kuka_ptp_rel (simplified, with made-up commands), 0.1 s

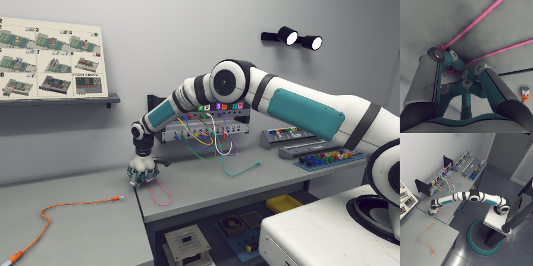R joints -28 64 58 -6 46 -66, 736 334 864, 22 3 -97, -13 99 0, 22, tips 0 -19 132, -14 5 115, 12 16 133, -12 16 133, 20 7 90. Torso joints 703. Base. Camera -78 449 1308, 87 -40 -27, -41 -91 2

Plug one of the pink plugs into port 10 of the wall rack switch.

PTP_REL {A1 0.12, A2 0.67, A3 -1.26, A4 0.10, A5 0.59, A6 -0.23}
GRIP(21.9)
